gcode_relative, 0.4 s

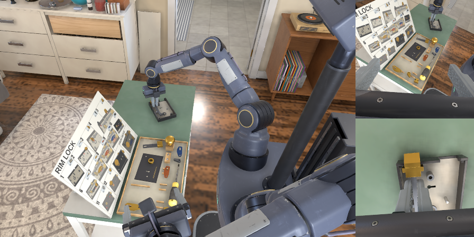R 521 -481 30, 0 0 -100, -86 -52 0, 7. L 370 276 391, 32 -80 -50, -89 -43 11, 110. Base. Camera 290 564 948, 7 -72 -69, -99 -12 3

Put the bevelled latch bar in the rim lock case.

T1 G91 G1 X-0.1 Y-0.4 Z-8.5 A0.0 B0.0 C0.0 S0.4
